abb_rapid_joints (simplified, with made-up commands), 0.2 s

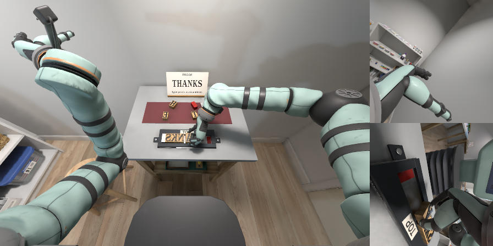R joints 83 47 -82 99 146 -75 -120, 409 -19 36, 12 59 -80, -99 0 -15, 22, tips 13 16 104, 14 62 106, 6 37 53. L joints 50 8 4 134 89 112 -117, 512 334 369, 98 21 -3, 21 -98 0, 81, tips 13 10 103, 18 -89 104, 3 -89 105. Torso joints 193. Base. Head 0 45. Camera 171 0 500, 56 0 -83, 0 -100 0
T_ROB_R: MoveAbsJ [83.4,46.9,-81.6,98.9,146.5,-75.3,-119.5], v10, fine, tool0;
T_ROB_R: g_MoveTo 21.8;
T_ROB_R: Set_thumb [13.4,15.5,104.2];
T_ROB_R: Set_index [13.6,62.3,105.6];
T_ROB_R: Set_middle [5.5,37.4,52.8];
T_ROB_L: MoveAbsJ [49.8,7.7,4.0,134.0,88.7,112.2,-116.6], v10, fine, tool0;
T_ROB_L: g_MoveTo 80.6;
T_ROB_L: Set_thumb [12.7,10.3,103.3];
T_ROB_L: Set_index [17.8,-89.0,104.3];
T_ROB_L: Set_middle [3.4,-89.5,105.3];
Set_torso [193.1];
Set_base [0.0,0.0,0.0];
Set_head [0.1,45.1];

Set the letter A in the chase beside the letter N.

T_ROB_R: MoveAbsJ [83.5,45.0,-82.1,95.1,151.3,-79.2,-118.9], v80, fine, tool0;
T_ROB_R: g_MoveTo 6.8;
T_ROB_R: Set_thumb [14.3,34.3,99.6];
T_ROB_R: Set_index [15.1,45.1,101.5];
T_ROB_R: Set_middle [5.5,37.5,52.8];
T_ROB_L: MoveAbsJ [49.8,7.7,4.1,134.0,88.8,112.2,-116.7], v10, fine, tool0;
Set_base [-0.1,0.0,0.0];
Set_head [0.2,45.1];
